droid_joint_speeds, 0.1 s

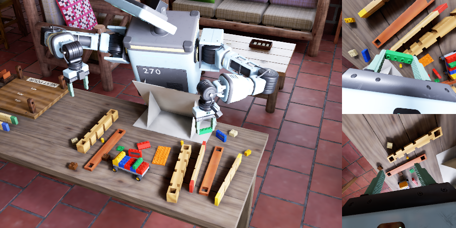R joints 148 69 -108 123 107 -98 -10, 385 -335 310, 1 -3 -100, -88 47 -2, 75. L joints 103 59 -76 118 88 -97 91, 434 277 199, 0 0 -100, 54 -84 0, 63. Torso joints 441. Base. Camera 1763 432 1244, -79 -19 -58, -21 98 -2

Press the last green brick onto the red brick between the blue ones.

[0.00, 0.00, 0.00, -0.01, 0.00, 0.00, -0.01, 0.32, -0.05, -0.76, -0.08, -0.55, -0.20, -0.02, 0.68, 0.52, 0.000, 0.000, 0.000, 0.00]
